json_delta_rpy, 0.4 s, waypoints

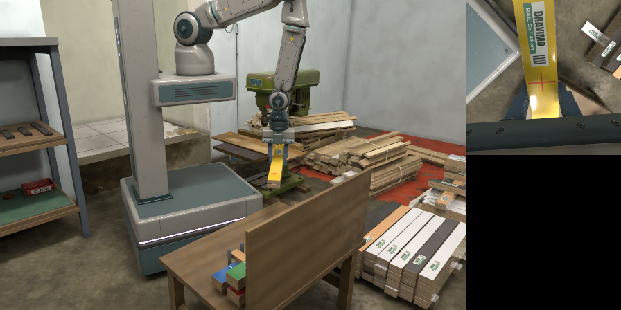R 264 -273 405, 0 -1 -100, 81 -58 1, 40. Base. Camera -356 -1255 831, 39 86 -33, 91 -42 -1

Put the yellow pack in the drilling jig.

{"arm": {"position": {"x": 82.2, "y": 125.1, "z": -9.0}, "rotation": {"roll": 0.6, "pitch": -0.2, "yaw": 25.4}, "grip": 0.00}, "base": {"forward": 0.1, "left": 0.0, "turn_left": 0.0}}
